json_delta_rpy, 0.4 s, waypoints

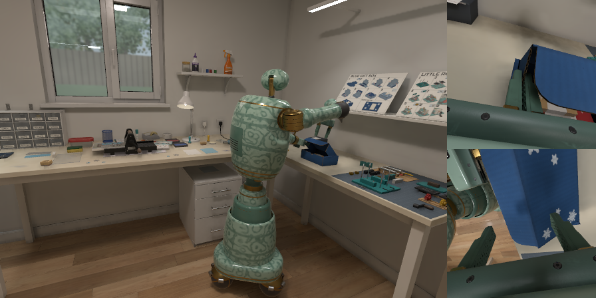R 506 0 197, -21 3 -98, 98 -2 -21, 82. L 506 124 103, 95 3 -30, 4 -100 2, 2. Base. Camera -712 -1257 501, 36 90 -26, 93 -36 4

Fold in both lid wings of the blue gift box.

{"right": {"position": {"x": -0.3, "y": 28.2, "z": -48.7}, "rotation": {"roll": -1.5, "pitch": 2.0, "yaw": 2.5}}, "left": {"position": {"x": 0.3, "y": -0.7, "z": -0.7}, "rotation": {"roll": -0.2, "pitch": -0.5, "yaw": 0.5}, "grip": 0.22}, "base": {"forward": 0.1, "left": 0.1, "turn_left": 0.0}}
